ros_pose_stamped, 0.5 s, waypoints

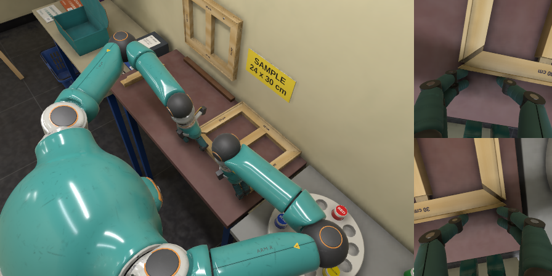R 406 -89 27, 19 -5 -98, -14 -99 2, 51, tips 0 -35 145, 12 32 147, -12 33 147. L 405 119 20, 21 3 -98, 15 -99 0, 50, tips 0 33 146, 12 -34 147, -12 -33 147. Base. Camera 65 -372 863, 37 46 -81, 78 -62 0
right_pose: {position: {x: 0.4058, y: -0.0892, z: 0.0266}, orientation: {x: 0.993, y: -0.070, z: 0.097, w: 0.016}}
right_gripper: {position: 0.0506}
right_thumb: {thumb_x: 0.0000, thumb_y: -0.0350, thumb_z: 0.1454}
right_index: {index_x: 0.0115, index_y: 0.0322, index_z: 0.1466}
right_middle: {middle_x: -0.0115, middle_y: 0.0333, middle_z: 0.1465}
left_pose: {position: {x: 0.4051, y: 0.1187, z: 0.0203}, orientation: {x: -0.991, y: -0.074, z: -0.108, w: 0.006}}
left_gripper: {position: 0.0497}
left_thumb: {thumb_x: 0.0000, thumb_y: 0.0329, thumb_z: 0.1457}
left_index: {index_x: 0.0115, index_y: -0.0345, index_z: 0.1471}
left_middle: {middle_x: -0.0115, middle_y: -0.0334, middle_z: 0.1470}
base: {forward: 0.0000, left: 0.0000, turn_left: 0.000}

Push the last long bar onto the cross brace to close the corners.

right_pose: {position: {x: 0.4134, y: -0.0906, z: 0.0258}, orientation: {x: 0.993, y: -0.069, z: 0.100, w: 0.016}}
right_gripper: {position: 0.0504}
right_thumb: {thumb_x: 0.0000, thumb_y: -0.0338, thumb_z: 0.1460}
right_index: {index_x: 0.0115, index_y: 0.0326, index_z: 0.1473}
right_middle: {middle_x: -0.0115, middle_y: 0.0331, middle_z: 0.1469}
left_pose: {position: {x: 0.4125, y: 0.1186, z: 0.0198}, orientation: {x: -0.991, y: -0.076, z: -0.110, w: 0.004}}
left_gripper: {position: 0.0516}
left_thumb: {thumb_x: 0.0000, thumb_y: 0.0362, thumb_z: 0.1455}
left_index: {index_x: 0.0115, index_y: -0.0319, index_z: 0.1464}
left_middle: {middle_x: -0.0115, middle_y: -0.0333, middle_z: 0.1460}
base: {forward: 0.0002, left: -0.0001, turn_left: 0.000}
